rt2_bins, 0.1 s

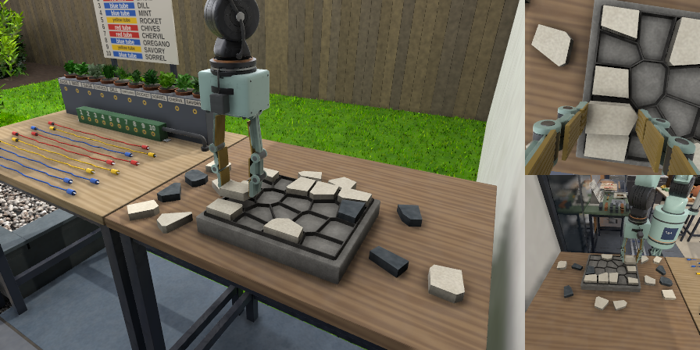R 567 -396 101, 0 0 -100, 1 -100 0, 71. Camera -16 -826 472, 76 48 -44, 53 -85 -2

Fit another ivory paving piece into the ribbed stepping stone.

0 128 128 124 128 128 128 170
